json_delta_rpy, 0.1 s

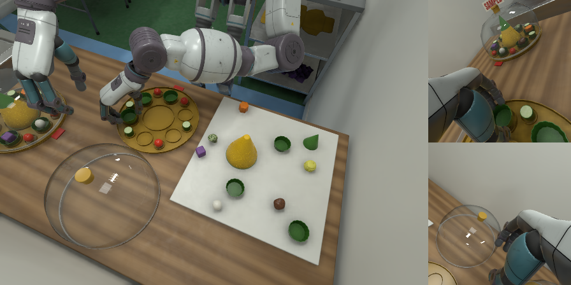R 840 -54 237, 0 0 -100, 100 9 0, 48, tips 21 24 153, 34 92 155, 9 92 154. L 733 -43 44, 0 0 -100, -71 70 0, 44, tips 21 -24 153, 34 -89 154, 9 -88 154. Base. Camera 1049 360 624, -47 -15 -87, -35 94 3

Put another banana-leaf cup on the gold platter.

{"right": {"grip": 0.41}, "left": {"position": {"x": -0.3, "y": 0.4, "z": -3.5}, "grip": 0.24}}
